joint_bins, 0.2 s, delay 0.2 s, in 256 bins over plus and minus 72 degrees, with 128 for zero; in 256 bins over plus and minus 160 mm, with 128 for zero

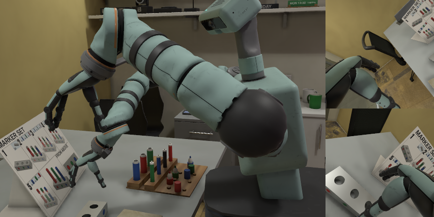R joints 109 23 -99 87 -139 81 -101, 545 60 141, -4 0 -100, 100 -7 -4, 81, tips 13 -10 103, 20 89 104, 5 89 105. L joints 11 107 35 115 129 -99 67, 426 367 420, 0 0 -100, -100 0 0, 81, tips 13 10 103, 18 -89 104, 3 -90 105. Torso joints 195. Base. Camera 156 996 610, 16 -96 -24, -99 -15 -3

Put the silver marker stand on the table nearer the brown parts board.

127 127 127 126 127 127 128 255 128 128 128 128 128 128 128 128 128 128 128 128 128 128 128 128 255 128 128 128 128 128 128 128 128 128 128 128 128 128
